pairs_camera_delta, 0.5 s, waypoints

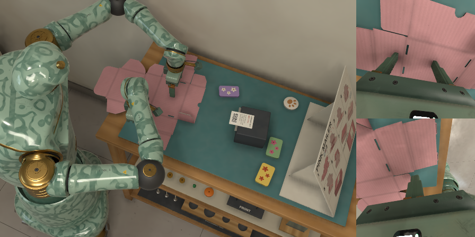R -141 7 1476, 0 49 87, -28 84 -47, 0. L -9 -135 1601, 0 49 87, -28 84 -47, 88. Base. Camera 1358, 1 -49 -87

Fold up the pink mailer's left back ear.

R: position x=-26 y=+12 z=+41 rotation rx=-0.1 ry=-0.5 rz=+0.2 | L: position x=+1 y=+4 z=+8 rotation rx=+0.1 ry=+0.1 rz=+0.1 grip=+1 | base forward=+0 left=+0 turn_left=+0.0
